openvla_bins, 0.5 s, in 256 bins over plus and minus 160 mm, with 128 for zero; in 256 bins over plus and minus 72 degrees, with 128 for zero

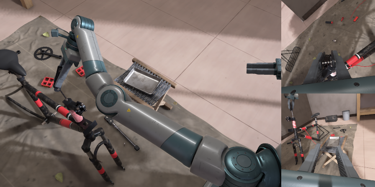R 527 -122 1335, -94 -4 34, 31 -53 79, 45. L -342 -48 1136, -48 80 37, -37 -57 74, 28. Camera 1596, 1 -58 -81

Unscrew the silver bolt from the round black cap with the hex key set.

128 128 128 128 128 128 89 126 130 122 142 164 163 0
